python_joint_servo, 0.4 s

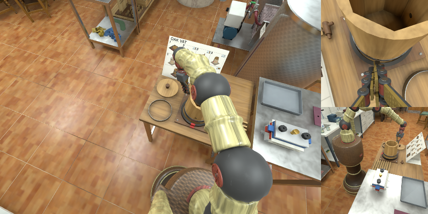R joints -39 35 49 41 -14 70 -39, 578 360 912, -5 -34 -94, -100 10 2, 0. Torso joints 289. Base. Camera 31 231 1759, 37 23 -90, 53 -85 0
arm.servo_j([-0.678, 0.616, 0.856, 0.717, -0.250, 1.224, -0.681])
arm.gripper.move(0.000)
torso.move(0.289)
base.move(0.000, 0.000, 0.000)

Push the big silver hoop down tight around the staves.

arm.servo_j([-0.707, 0.601, 0.868, 0.738, -0.277, 1.248, -0.584])
